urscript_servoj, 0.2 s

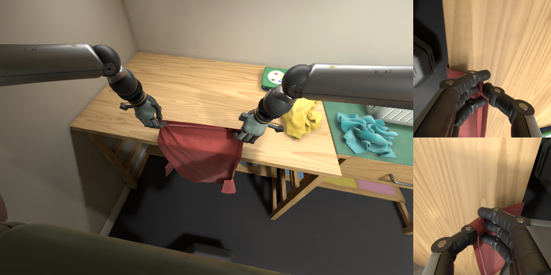R joints 102 28 -114 101 -51 -1 -19, 578 -47 65, 22 28 -94, -97 0 -23, 0, tips 0 -5 143, 23 3 144, 0 10 147, -23 4 144. L joints 109 54 -122 102 -54 4 -44, 581 288 66, 23 -18 -96, 97 -1 23, 0, tips 0 8 144, 23 3 144, 0 -9 149, -23 2 144. Torso joints 660. Base. Head 10 52. Camera 129 14 599, 60 11 -79, 17 -99 0
servoj([1.7757, 0.4897, -1.9833, 1.7690, -0.8877, -0.0195, -0.3261]) # right
rq_move(255) # right
set_thumb([0.000, -0.005, 0.143]) # right
set_index([0.023, 0.003, 0.144]) # right
set_middle([0.000, 0.010, 0.147]) # right
set_ring([-0.023, 0.004, 0.144]) # right
servoj([1.8963, 0.9490, -2.1328, 1.7888, -0.9487, 0.0732, -0.7625]) # left
rq_move(255) # left
set_thumb([0.000, 0.008, 0.144]) # left
set_index([0.023, 0.003, 0.144]) # left
set_middle([0.000, -0.009, 0.149]) # left
set_ring([-0.023, 0.002, 0.144]) # left
set_torso([0.660])
set_base([0.000, 0.000, 0.0000])
set_head([0.1729, 0.9063])

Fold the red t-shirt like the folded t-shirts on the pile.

servoj([1.7607, 0.4346, -1.9870, 1.6362, -0.8890, 0.0186, -0.3789]) # right
set_thumb([0.000, 0.001, 0.140]) # right
set_middle([0.000, 0.002, 0.144]) # right
set_ring([-0.023, 0.005, 0.144]) # right
servoj([1.8620, 0.8756, -2.1210, 1.6622, -0.9363, 0.1065, -0.7901]) # left
set_thumb([0.000, 0.000, 0.140]) # left
set_middle([0.000, 0.004, 0.144]) # left
set_base([0.000, 0.000, 0.0001])
